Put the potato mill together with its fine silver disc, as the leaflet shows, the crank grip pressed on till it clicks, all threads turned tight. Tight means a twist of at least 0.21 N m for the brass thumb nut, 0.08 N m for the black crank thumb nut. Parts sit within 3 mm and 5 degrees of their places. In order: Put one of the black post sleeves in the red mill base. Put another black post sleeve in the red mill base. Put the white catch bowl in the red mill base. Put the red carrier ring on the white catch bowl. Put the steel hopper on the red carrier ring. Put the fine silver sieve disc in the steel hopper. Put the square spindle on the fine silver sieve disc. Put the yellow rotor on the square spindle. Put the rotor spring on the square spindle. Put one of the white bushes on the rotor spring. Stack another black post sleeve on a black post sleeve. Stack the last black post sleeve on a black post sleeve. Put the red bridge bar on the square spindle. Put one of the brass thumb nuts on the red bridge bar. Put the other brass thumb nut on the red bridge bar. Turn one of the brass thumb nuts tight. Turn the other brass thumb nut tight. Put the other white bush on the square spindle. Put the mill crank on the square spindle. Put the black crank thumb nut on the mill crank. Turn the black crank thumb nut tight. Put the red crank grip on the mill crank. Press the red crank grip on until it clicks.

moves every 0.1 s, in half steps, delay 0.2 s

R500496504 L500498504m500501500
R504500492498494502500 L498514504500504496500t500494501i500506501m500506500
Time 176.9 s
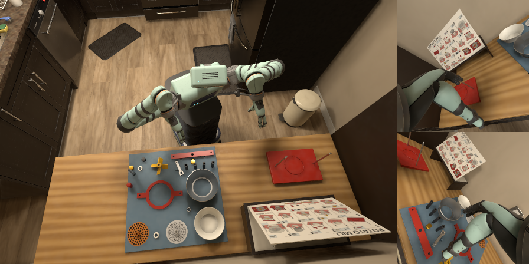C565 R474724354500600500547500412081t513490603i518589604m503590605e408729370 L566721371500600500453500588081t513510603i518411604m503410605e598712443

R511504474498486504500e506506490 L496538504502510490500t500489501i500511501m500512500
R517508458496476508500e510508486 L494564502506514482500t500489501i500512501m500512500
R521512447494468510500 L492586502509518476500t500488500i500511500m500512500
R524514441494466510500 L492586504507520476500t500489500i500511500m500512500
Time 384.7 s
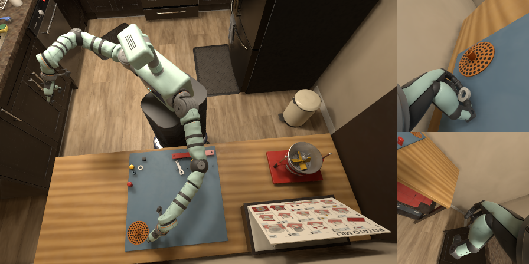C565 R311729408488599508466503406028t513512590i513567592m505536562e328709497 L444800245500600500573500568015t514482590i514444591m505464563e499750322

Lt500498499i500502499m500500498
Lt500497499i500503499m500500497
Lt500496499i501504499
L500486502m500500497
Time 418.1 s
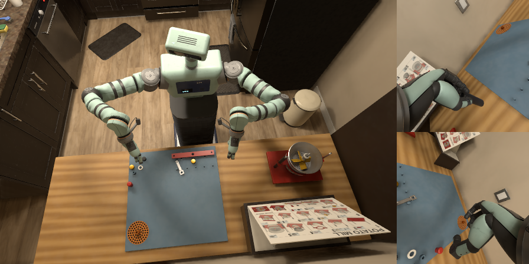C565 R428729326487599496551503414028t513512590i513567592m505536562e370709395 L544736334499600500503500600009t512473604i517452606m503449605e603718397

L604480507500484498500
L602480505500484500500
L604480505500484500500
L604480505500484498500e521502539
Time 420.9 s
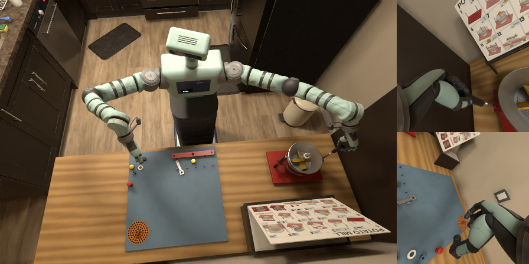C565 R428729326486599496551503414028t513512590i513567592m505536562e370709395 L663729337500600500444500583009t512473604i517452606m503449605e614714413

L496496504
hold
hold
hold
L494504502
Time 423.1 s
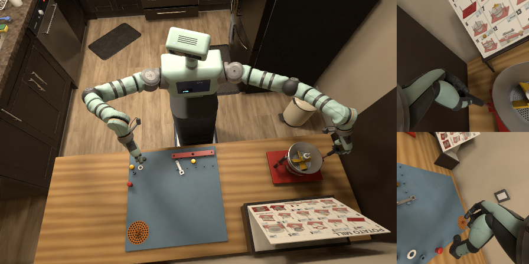C565 R428729326486599496551503414028t513512590i513567592m505536562e370709395 L662740337500600500444500583009t512473604i517452606m503449605e617720418

L498556504
L498556504
L498542502
L498524502
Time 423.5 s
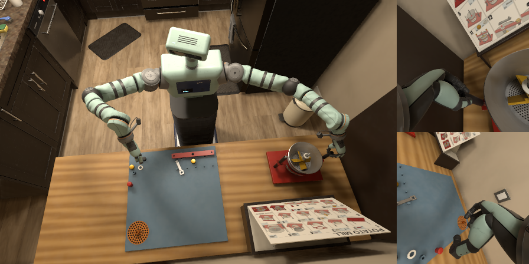C565 R428729326486599496551503414028t513512590i513567592m505536562e370709395 L663754337500600500444500583009t512473604i517452606m503449605e619725422

L496508504
hold
L498498502
hold
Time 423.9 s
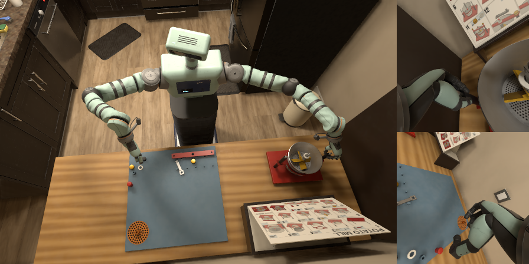C565 R428729326486599496551503414028t513512590i513567592m505536562e370709395 L662756337500600500444500583009t512472604i517452606m503449605e620727423

Lt501491498i500507498m501503499
Lt500497499i500502499m500501499
Lt500501500i500499500m500499500
Lt500501500m500499500
Lt500502500i500498500m500498500
Lt500502500i500498500m500497500
Lt501506500i500493500m500494500
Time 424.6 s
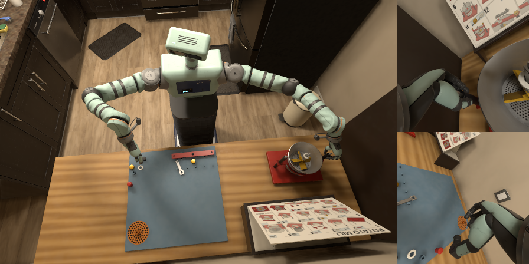C565 R428729326486599496551503414028t513512590i513567592m505536562e370709395 L662757337500600500444500583013t511474605i518450606m503447605e619727423

Lt501510500i500487500m500490500
Lt501513500i500485500m500487500
Lt501509500m501492500
Lm501496500
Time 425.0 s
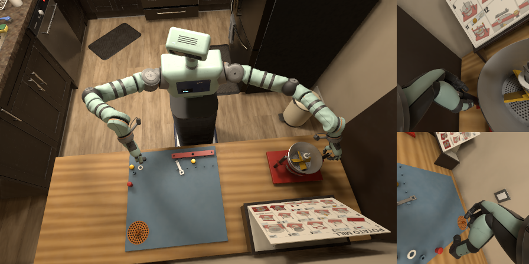C565 R428729326486599496551503414028t513512590i513567592m505536562e370709395 L662757337500600500444500583029t512481605i518441606m503439605e619727423

hold
hold
hold
L498492504
L498476504
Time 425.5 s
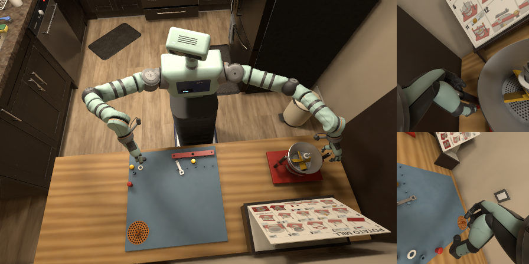C565 R428729326486599496551503414028t513512590i513567592m505536562e370709395 L662757337500600500444500583042t513488605i518433606m504433605e619727423

L498452502
L498422502
L494402502
L476400503500502500500
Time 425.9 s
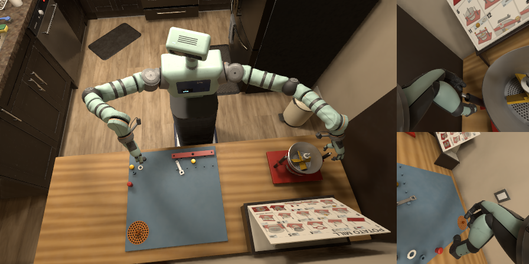C565 R428729326486599496551503414028t513512590i513567592m505536562e370709395 L663747337500600500444500583042t513488605i518433606m504433605e618723420

L454410507500504500500
L428448510500506500500e509480526
L406490512500508500500
L396514513500508500500
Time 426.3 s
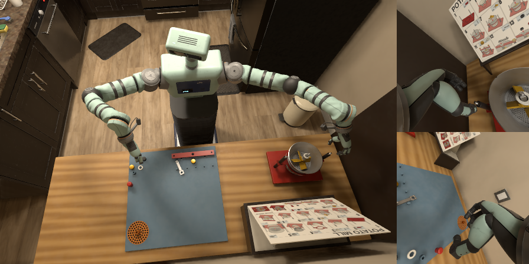C565 R428729326486599496551503414028t513512590i513567592m505536562e370709395 L650730338500600500447500585042t513488605i518433606m504433605e618716421

L394524513500508502500
L392528513500510502500
L392530511502510502500
L392528511502510502500
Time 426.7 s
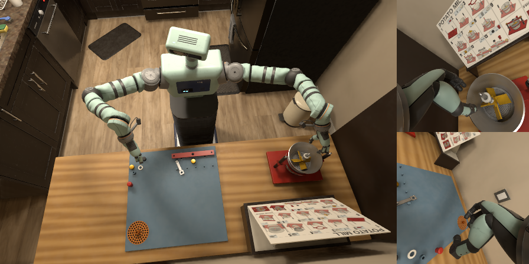C565 R428729326486599496551503414028t513512590i513567592m505536562e370709395 L630734340501600499452501588042t513488605i518433606m504433605e621715431

L392528513500510502500
L394528513500510504500
L394528513500510504500
L394528511502510502500
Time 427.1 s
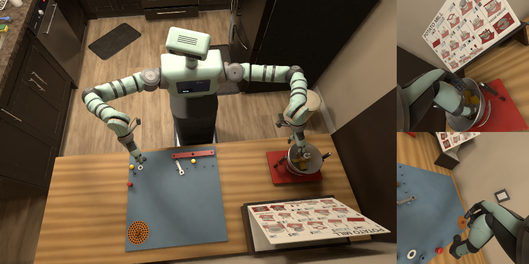C565 R428729326486599496551503414028t513512590i513567592m505536562e370709395 L604741343501600499459501591042t513488605i518433606m504433605e621715433

L394528511502510502500
L394526511500510502500
L394526511500510502500
L396526513500510502500
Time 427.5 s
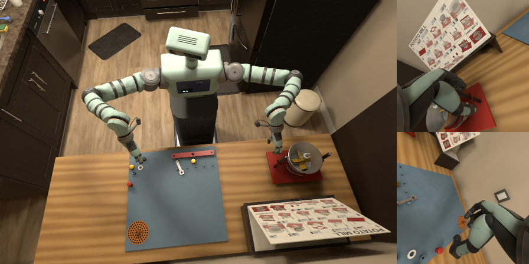C565 R428729326486599496551503414028t513512590i513567592m505536562e370709395 L581748345501600500465501594042t513488605i518433606m504433605e620718425

L396526513500508502500
L396526513502508500500
L396524511502510500500
L396524511500510502500
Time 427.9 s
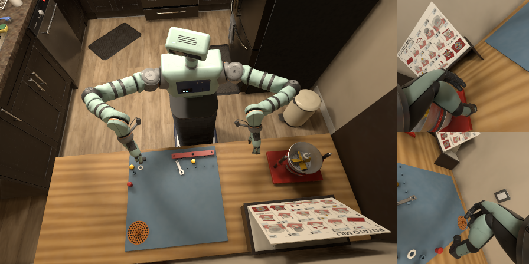C565 R428729326486599496551503414028t513512590i513567592m505536562e370708395 L561754347501600500471500596042t513488605i518433606m504433605e614722412

L396524511500510502500
L396524513500510502500
L398524513500508500500
L398526511500508500500e426518432
